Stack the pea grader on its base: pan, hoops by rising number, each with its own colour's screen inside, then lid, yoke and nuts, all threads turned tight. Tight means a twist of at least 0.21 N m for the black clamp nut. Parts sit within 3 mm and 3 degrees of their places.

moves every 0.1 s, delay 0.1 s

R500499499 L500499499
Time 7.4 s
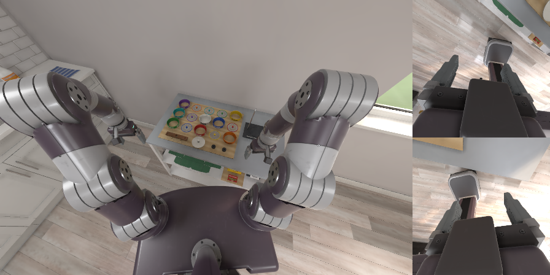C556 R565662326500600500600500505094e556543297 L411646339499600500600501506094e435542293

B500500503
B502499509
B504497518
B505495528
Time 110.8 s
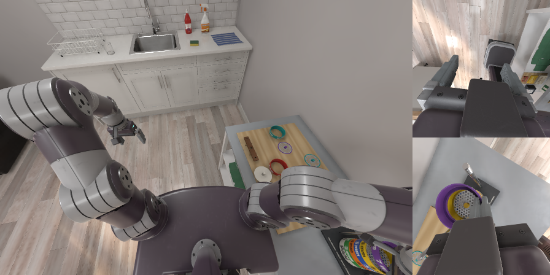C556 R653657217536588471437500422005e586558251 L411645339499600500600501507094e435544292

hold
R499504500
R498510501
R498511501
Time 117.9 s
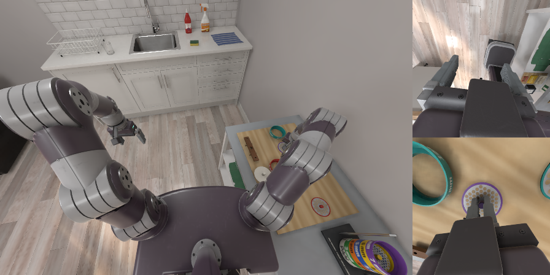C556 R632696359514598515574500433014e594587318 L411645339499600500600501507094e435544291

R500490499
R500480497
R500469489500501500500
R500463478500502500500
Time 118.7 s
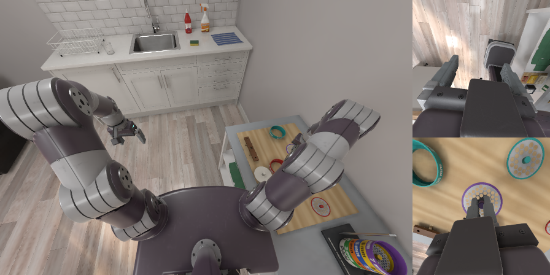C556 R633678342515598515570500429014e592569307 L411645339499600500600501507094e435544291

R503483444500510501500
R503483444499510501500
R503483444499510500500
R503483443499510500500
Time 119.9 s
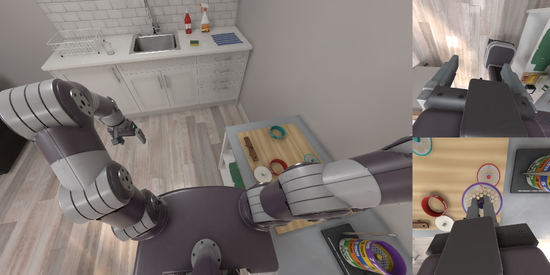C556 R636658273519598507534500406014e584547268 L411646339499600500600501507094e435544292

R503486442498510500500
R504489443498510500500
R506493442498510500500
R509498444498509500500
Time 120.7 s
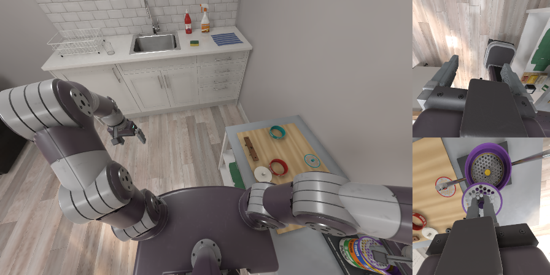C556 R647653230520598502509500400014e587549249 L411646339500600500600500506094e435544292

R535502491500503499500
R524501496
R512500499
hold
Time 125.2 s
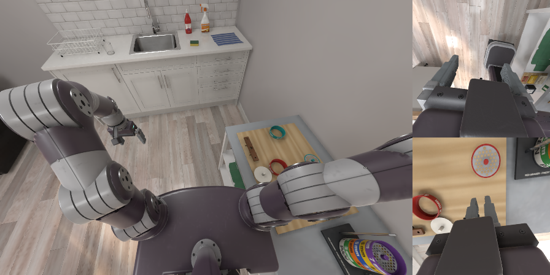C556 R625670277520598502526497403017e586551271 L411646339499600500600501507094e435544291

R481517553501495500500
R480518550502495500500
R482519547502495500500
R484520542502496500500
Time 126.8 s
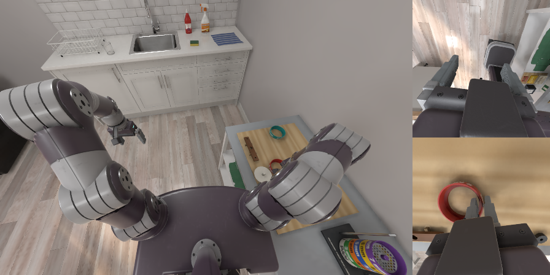C556 R613693313519598508537500407017e579574291 L411646339499600500600501507094e435544291

hold
R500499499
R500499499500500500483
hold
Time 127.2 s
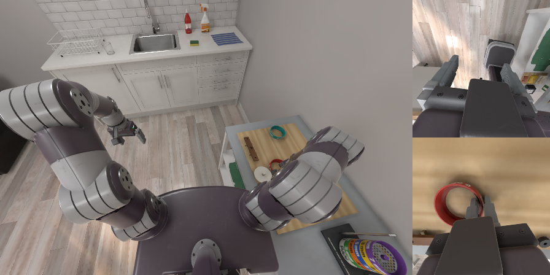C556 R613695313519598508537500407017e579576291 L411646339499600500600501507094e436544291

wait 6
R500500499
hold
hold
R500491498
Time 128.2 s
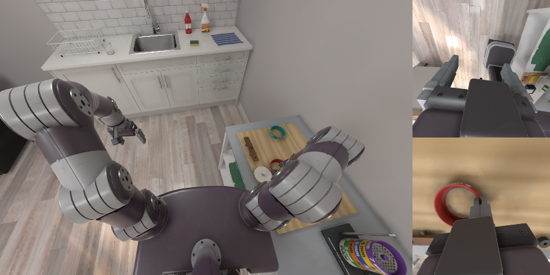C556 R613695313519598508537500407004e579576291 L411646339499600500600501507094e436544291

R500481497
R503468490500502500500
R505460481500505500500
R508462469499510500500
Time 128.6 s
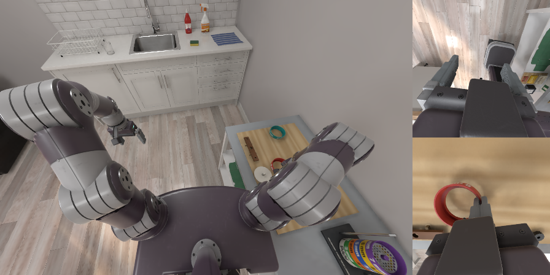C556 R613688311520598508536500407004e578569289 L411646339499600500600501507094e435544291

R510468460499515500500
R512474455499518500500
R512477453499519500500e499480478 Le500501500
R512479453499519500500e502481480 Le500502500
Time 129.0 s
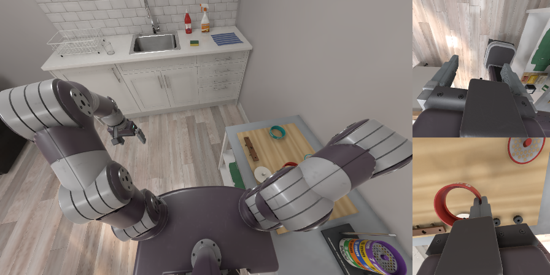C556 R617673294521598503514500401004e576555277 L411646339499600500600501507094e436544291

R512479453499519500500
R512479453499520500500
R511478452499520500500
R511478453499519500500
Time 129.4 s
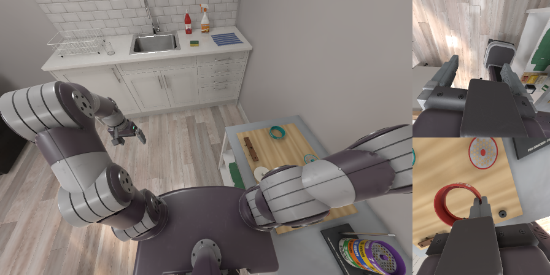C556 R622665274521598497486500401004e574549269 L411646339499600500600501507094e435545291

R511478453499519500500
R512480452499520500500
R512481451499520500500
R512483450499520500500
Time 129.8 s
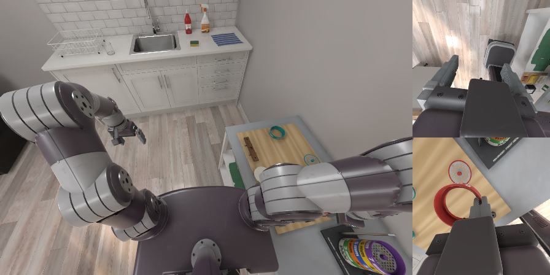C556 R626657257519598492462500407004e573546264 L411646339499600500600500507094e436545291

R511486450499519500500
R511491450499519500500
R513495449500519500500
R518499451500516500500
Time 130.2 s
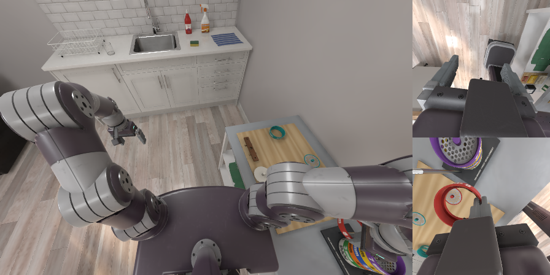C556 R630651237516598488438500421004e575546257 L411646339500600500600500507094e436545291

R524501456499512499500
R533503469499508499500
R539503484
R534503496
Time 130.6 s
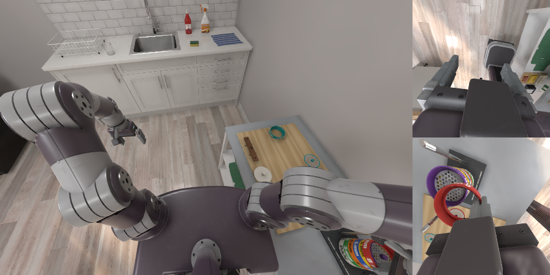C556 R640652220513598486425500434004e584551249 L411646339500600500600500507094e436545292

R524502502
R512500503
R504499501
hold
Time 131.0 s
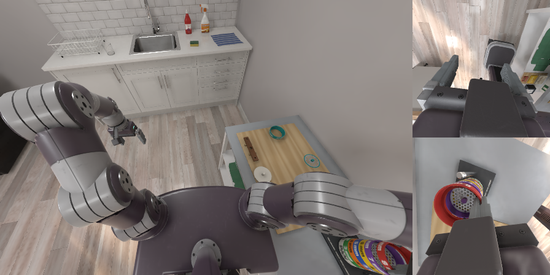C556 R650653219513598485424500435004e591556248 L411646339499600500600501507094e435545291

hold
R499505501
R499511501
R499512501
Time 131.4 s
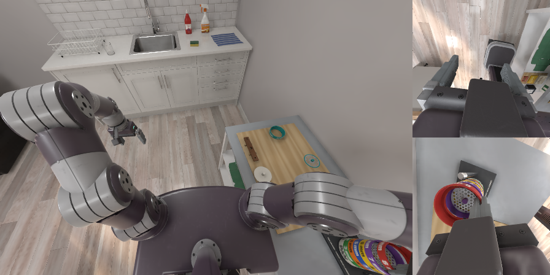C556 R651653219514598485424501435004e592556248 L411646339499600500600501507094e435545292

R499509500
R499505500
hold
hold
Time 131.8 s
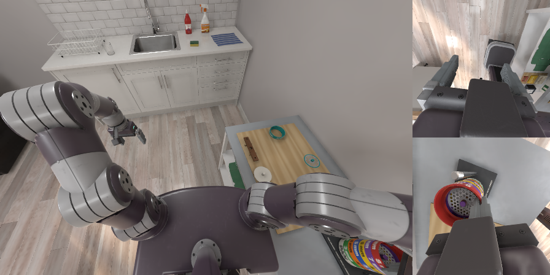C556 R651658219514598485424500435004e593558247 L411646339499600500600501507094e435545292

R499500500500500500511
hold
hold
hold
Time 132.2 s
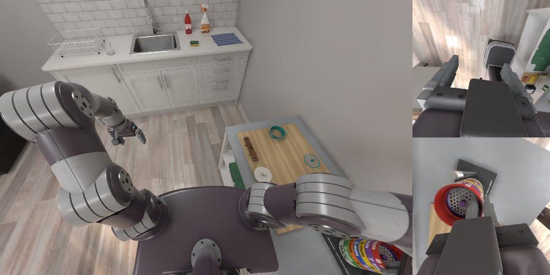C556 R651658219514598485424500435015e593558247 L411646339499600500600501507094e435545291

R500493500
R500482500
R494477502500499500500
R485481503500497500500
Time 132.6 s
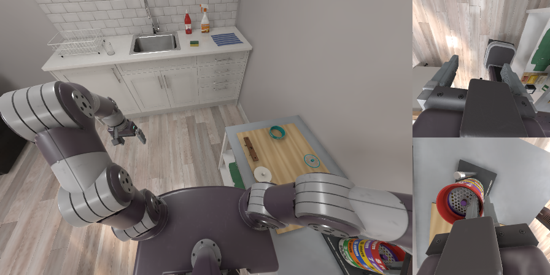C556 R651655219514598485424500435015e592557248 L411646339499600500600501507094e435545292

R475489506500494501500
R468497511500489501500
R470505518501486500500
R479514527502484500500
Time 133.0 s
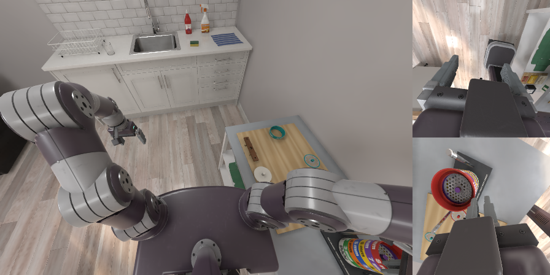C556 R642650222515598486431500428015e584550250 L411646339499600500600501507094e435545292

R491520534502483500515
R500524538502482500500
R507526538502482500500
R511526538501481499500
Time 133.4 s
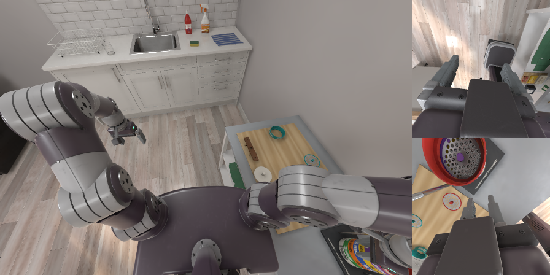C556 R637658235518598492451502413030e583550254 L411646339499600500600501506094e436545291

R513526538500481499500
R514526538499481499500
R514527538499481500500
R514527538499481500500
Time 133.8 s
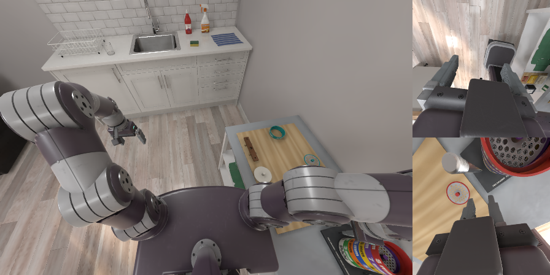C556 R642669251520598497477502403030e591557259 L411646339499600500600501507094e436545291

R514527537499483499500
R513529535499485499500
R510527528500489499500
R506522517e516517509 Le500501500
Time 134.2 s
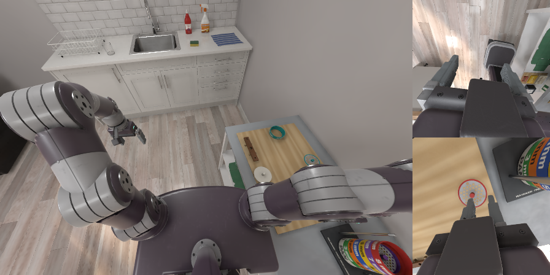C556 R648681266520598500502499400030e600567266 L411646339499600500600501507094e435545291

R502514508501498499500
hold
hold
R500499500
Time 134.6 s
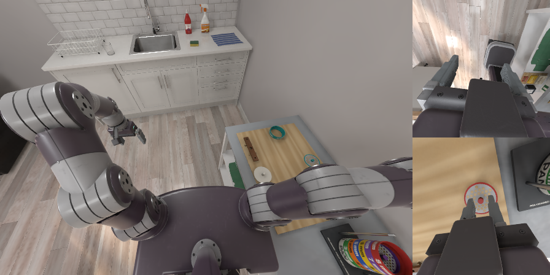C556 R650688271521598501508500400030e604572269 L411646339499600500600501507094e435545291

hold
R499502500
R498505501
R497511502
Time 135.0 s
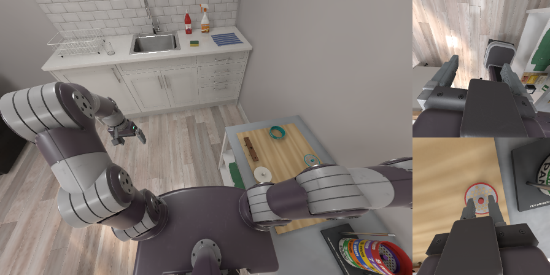C556 R650689271521598502507500400030e605572269 L411646339499600500600501507094e435545291

R497517502
R498517501
R499514500
R499508500
